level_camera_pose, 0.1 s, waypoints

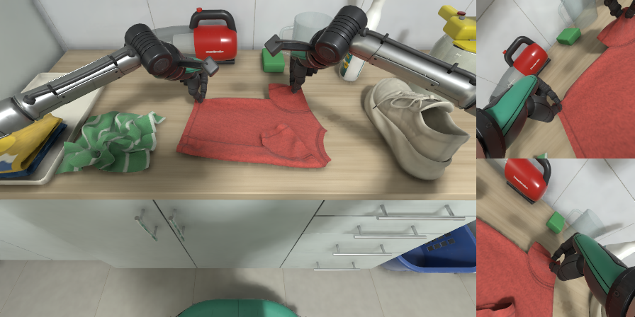R 143 353 498, 0 99 10, -5 -10 99, 0, tips 15 39 123, 17 55 124, 7 45 63, -10 43 56, -22 41 51. L -98 379 491, 3 100 9, -31 10 -95, 0, tips 16 -40 123, 17 -54 123, 7 -45 62, -10 -43 56, -22 -42 51. Base. Head 0 46. Camera 1292, 0 80 60, 100 0 0
R536588375500599510495490599000t500500500i500500500m500500500r500500500l500500500 L475595373503600509469510405000t500500500i500500500m500500500r500500500l500500500 B500500500 E500500

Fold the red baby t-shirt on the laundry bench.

R536587374500600510495490599000t502516494i502485494r501500500 L476595373504599512469512406000t505464479i507534478m500500501 E502500
